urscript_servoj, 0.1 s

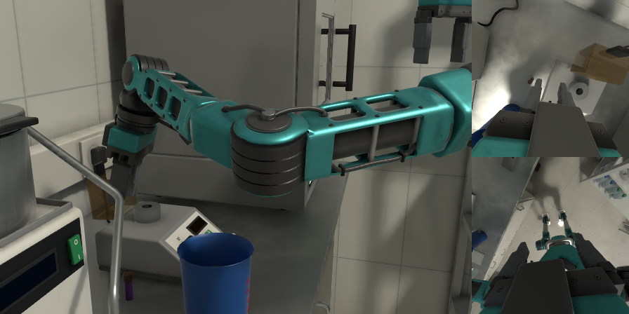R joints 131 12 -83 97 -48 98 -88, 283 22 386, 0 0 -100, 0 -100 0, 94. L joints 35 79 -19 80 -113 93 -135, 416 623 167, 16 21 -96, 80 -60 0, 34. Torso joints 231. Camera -340 798 433, 85 -45 -26, -47 -88 0
servoj([2.2874, 0.2036, -1.4447, 1.6975, -0.8300, 1.7120, -1.5434]) # right
rq_move(0) # right
servoj([0.6078, 1.3865, -0.3304, 1.3880, -1.9708, 1.6256, -2.3642]) # left
rq_move(162) # left
set_torso([0.231])

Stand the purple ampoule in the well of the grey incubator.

servoj([2.2871, 0.2038, -1.4453, 1.6971, -0.8312, 1.7122, -1.5442]) # right
servoj([0.3351, 1.6232, -0.3958, 1.4639, -1.6842, 1.3752, -2.2553]) # left
